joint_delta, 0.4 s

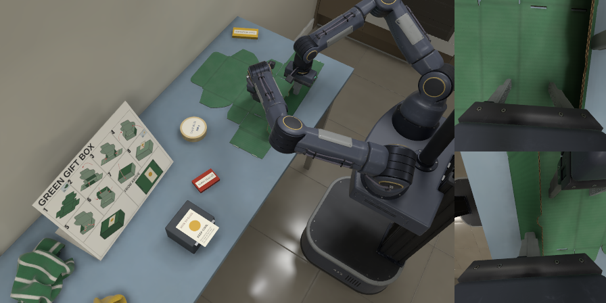R joints 7 60 47 88 -63 73 -31, 498 -34 57, 0 0 -100, 100 4 0, 0. L joints 17 73 54 68 -62 69 -49, 593 52 17, 0 -27 -96, -100 -1 0, 78. Torso joints 517. Base. Camera 138 986 1284, 30 -44 -85, -83 -56 0

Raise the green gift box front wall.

R586374521719478385647501 L502511493504494489498502 T498 B500500500
